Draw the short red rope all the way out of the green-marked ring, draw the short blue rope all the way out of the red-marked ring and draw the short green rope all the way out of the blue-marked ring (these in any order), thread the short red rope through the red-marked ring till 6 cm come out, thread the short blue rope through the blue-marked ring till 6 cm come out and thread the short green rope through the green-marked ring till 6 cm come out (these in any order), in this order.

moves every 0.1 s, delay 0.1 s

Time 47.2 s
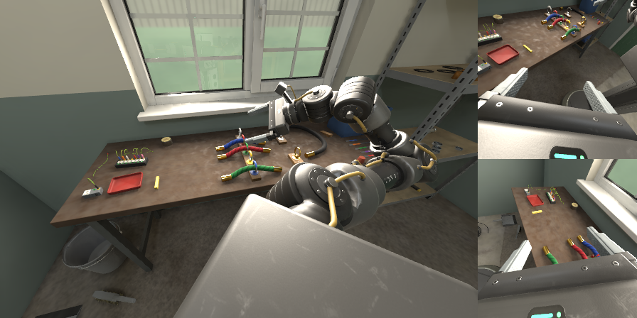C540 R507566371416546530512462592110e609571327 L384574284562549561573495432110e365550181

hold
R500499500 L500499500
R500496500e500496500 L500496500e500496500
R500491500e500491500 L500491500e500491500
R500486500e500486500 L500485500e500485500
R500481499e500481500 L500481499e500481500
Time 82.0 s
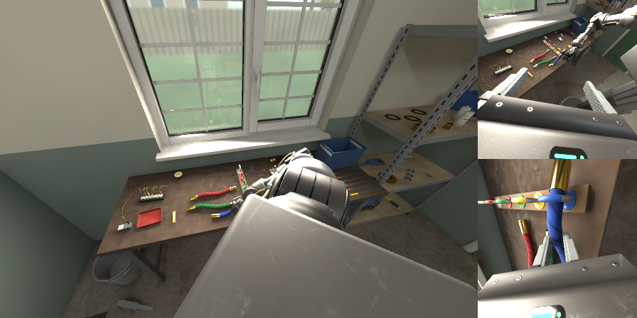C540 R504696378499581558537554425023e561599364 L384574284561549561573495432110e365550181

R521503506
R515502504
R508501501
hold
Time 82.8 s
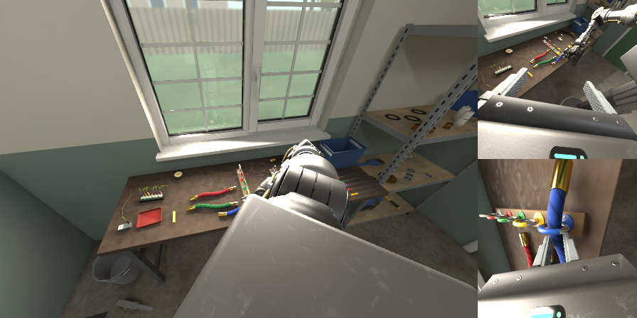C540 R512697380499581558537554425023e562595365 L384574284561549561573495432110e365550181

hold
hold
hold
hold
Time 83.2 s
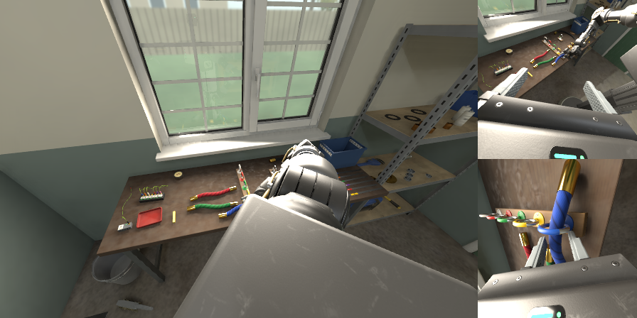C540 R512697380499581558537554425044e562595365 L384574284561549561573495432110e365550181

hold
hold
R500495498500500500506
R500491495500500501500
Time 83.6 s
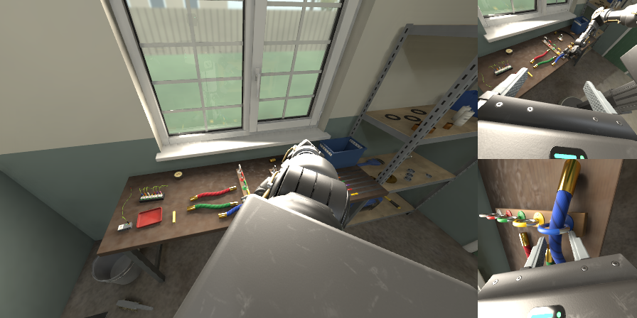C540 R512697380499581558537554425044e562595365 L384574284561549561573495432110e365550181

R498484492498500503500
R495480492497500504500
R487478498495501507494
R480482505493501510500
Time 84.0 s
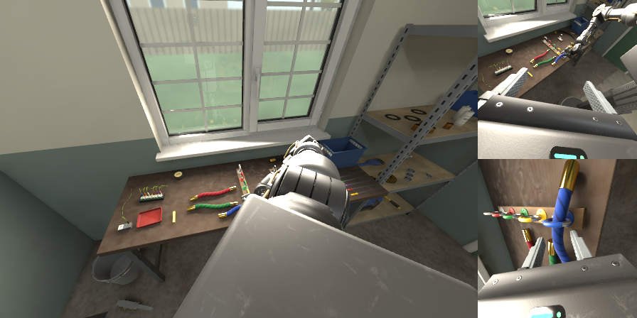C540 R511691378496583556535554423050e564591366 L384574284561549561573495432110e365550181

R469490517490502513500
R461498526488502515500
R456502534487502516500
R455503535487501517500
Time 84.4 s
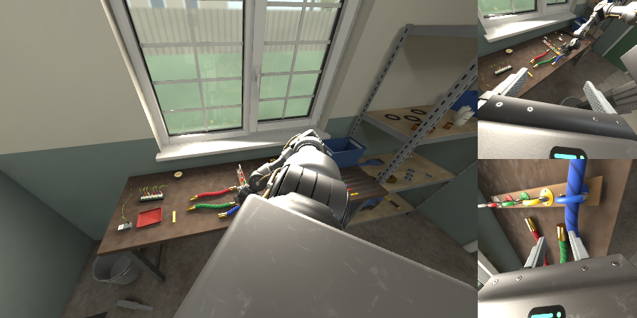C540 R497688387480587544523548415044e562586369 L384574284561549561573495432110e365550181

R455503536487501517500
R455503534487502517500
R459502532489502516500
R464502527490501514500
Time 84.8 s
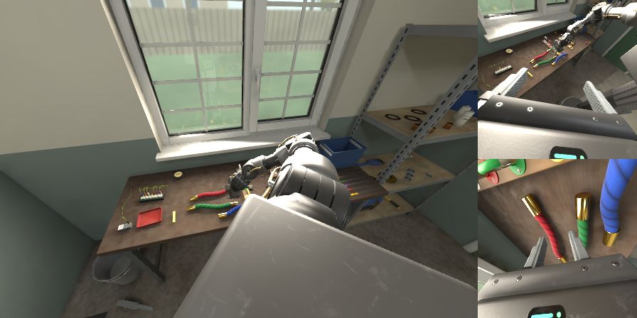C540 R482689399464587532512539409044e559589369 L384574284561549561573495432110e365550181

R474501520493501510500
R483500513496500506500
R493500506498500503500
hold
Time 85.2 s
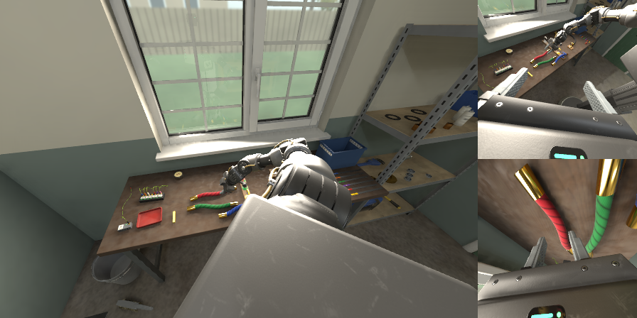C540 R473689406453585525507532406044e553594369 L384574284561549561573495432110e365550181

hold
hold
hold
R499503500
R497507500500500501500
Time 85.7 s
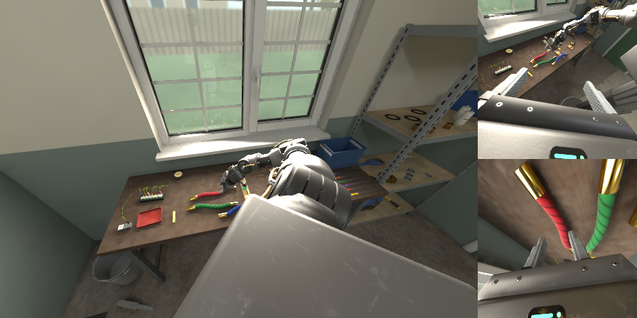C540 R473689406453585525507532405044e553594369 L384574284561549561573495432110e365550181

R495513501499499502500
R493518502
R491523503499499502500
R490525502
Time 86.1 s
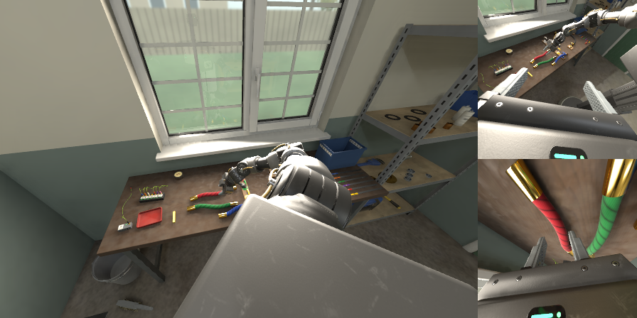C540 R470696407451584523507531405044e549600367 L384574284561549561573495432110e365550181

R492522503499500501500
R493517502
R496512502
R497508500
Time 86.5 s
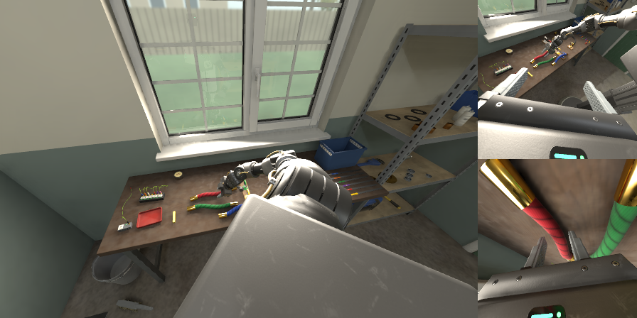C540 R468703408450584522507530405044e544606365 L384574284561549561573495432110e365550181

R499503501
hold
hold
R500500500500500500460
R500500500500500500460
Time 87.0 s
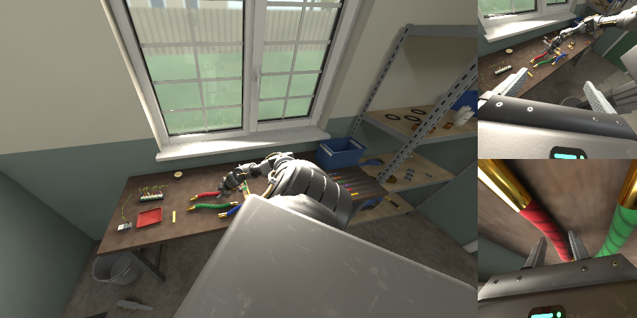C540 R467704408450584523507530405044e543607365 L384574284561549561573495432110e365550181

R500500500500500500460
R500500500500500500472
hold
hold
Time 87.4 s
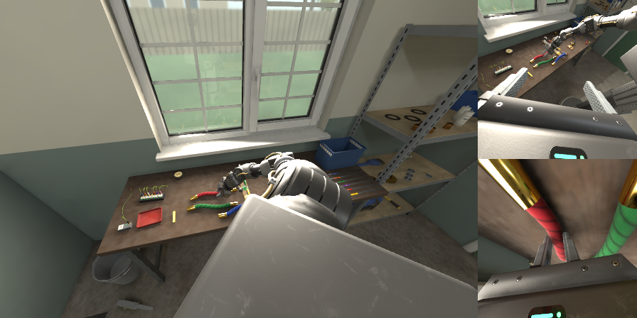C540 R467704409450583523507530405023e543607365 L384574284561549561573495432110e365550181

hold
hold
R500496500501500500500
R499490500502500500500
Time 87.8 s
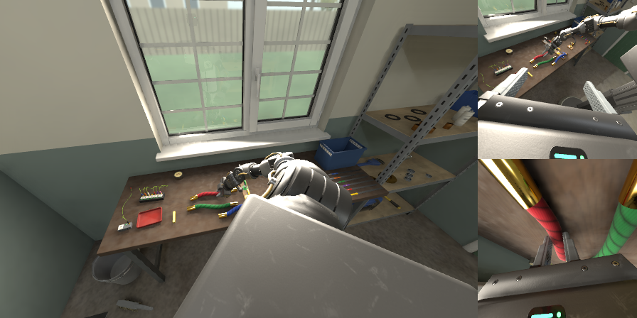C540 R467704409450583523507530405023e543607365 L384574284561549561573495432110e365550181

R496479501504500499500
R493469502506500499500e509480510
R490460507510500497500
R488457511512500496500
